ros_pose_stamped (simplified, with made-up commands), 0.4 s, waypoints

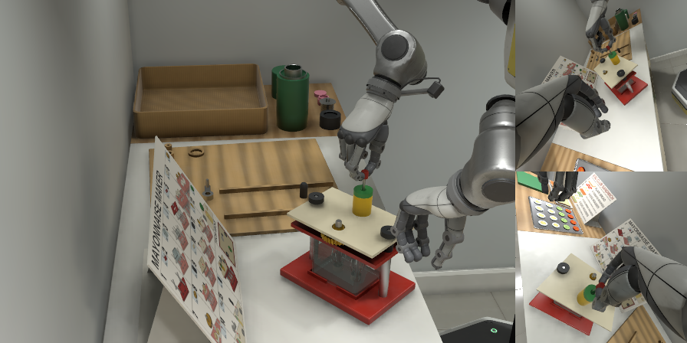R 600 79 228, 1 2 -100, 93 38 2, 1, tips 18 39 122, 19 63 123, 7 48 68, -11 47 60. L 654 359 248, 0 0 -100, -22 98 0, 14, tips 16 -35 134, 25 -66 135, 6 -66 135, -11 -66 131. Base. Camera 1283 1121 925, -36 -80 -49, -91 41 0
right_pose: {position: {x: 0.5999, y: 0.0786, z: 0.2276}, orientation: {x: 0.558, y: 0.830, z: 0.011, w: 0.002}}
right_gripper: {position: 0.0008}
right_thumb: {thumb_x: 0.0178, thumb_y: 0.0388, thumb_z: 0.1217}
right_index: {index_x: 0.0187, index_y: 0.0632, index_z: 0.1233}
right_middle: {middle_x: 0.0072, middle_y: 0.0484, middle_z: 0.0679}
right_ring: {ring_x: -0.0109, ring_y: 0.0471, ring_z: 0.0601}
left_pose: {position: {x: 0.6540, y: 0.3589, z: 0.2476}, orientation: {x: -0.111, y: 0.994, z: 0.000, w: 0.002}}
left_gripper: {position: 0.0141}
left_thumb: {thumb_x: 0.0160, thumb_y: -0.0354, thumb_z: 0.1342}
left_index: {index_x: 0.0245, index_y: -0.0657, index_z: 0.1352}
left_middle: {middle_x: 0.0063, middle_y: -0.0657, middle_z: 0.1353}
left_ring: {ring_x: -0.0112, ring_y: -0.0663, ring_z: 0.1314}
base: {forward: 0.0000, left: 0.0000, turn_left: 0.000}

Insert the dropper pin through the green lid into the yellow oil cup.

right_pose: {position: {x: 0.5997, y: 0.0780, z: 0.2166}, orientation: {x: 0.561, y: 0.828, z: 0.005, w: 0.005}}
right_gripper: {position: 0.0000}
right_thumb: {thumb_x: 0.0158, thumb_y: 0.0498, thumb_z: 0.1177}
right_index: {index_x: 0.0207, index_y: 0.0513, index_z: 0.1173}
right_middle: {middle_x: 0.0072, middle_y: 0.0477, middle_z: 0.0684}
right_ring: {ring_x: -0.0109, ring_y: 0.0465, ring_z: 0.0604}
left_gripper: {position: 0.0136}
left_thumb: {thumb_x: 0.0158, thumb_y: -0.0358, thumb_z: 0.1343}
left_index: {index_x: 0.0248, index_y: -0.0653, index_z: 0.1357}
left_middle: {middle_x: 0.0063, middle_y: -0.0646, middle_z: 0.1350}
left_ring: {ring_x: -0.0113, ring_y: -0.0662, ring_z: 0.1314}
base: {forward: 0.0002, left: 0.0001, turn_left: 0.000}
